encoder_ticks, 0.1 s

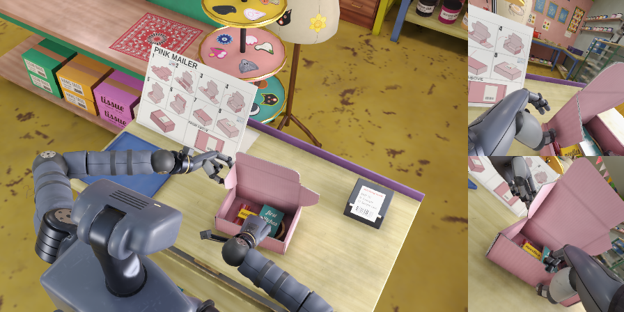R joints 51 30 -82 121 2 -84 77, 483 -28 900, 29 3 -96, 94 17 29, 28, tips 15 26 125, 23 68 126, 6 68 126, -10 40 66, -21 39 60. L joints 54 57 -71 108 44 -25 95, 579 125 974, 14 -80 -58, -98 -17 0, 36, tips 14 -23 124, 24 -74 125, 6 -75 125, -10 -40 66, -21 -39 60. Torso joints 722. Base. Camera -199 -405 2190, 54 35 -76, 56 -83 1
2625,2391,1109,3425,2071,1094,2922,28,15,26,125,23,68,126,6,68,126,-10,40,66,-21,39,60,2658,2694,1241,3273,2544,1768,3130,36,14,-23,124,24,-74,125,6,-75,125,-10,-40,66,-21,-39,60,722,0,0,2048

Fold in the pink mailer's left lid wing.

2615,2393,1105,3409,2072,1118,2930,28,15,26,125,23,68,126,6,69,126,-10,39,73,-22,39,59,2623,2646,1287,3273,2454,1718,3189,43,16,-16,125,24,-73,125,6,-74,125,-10,-40,66,-21,-39,60,722,0,0,2048
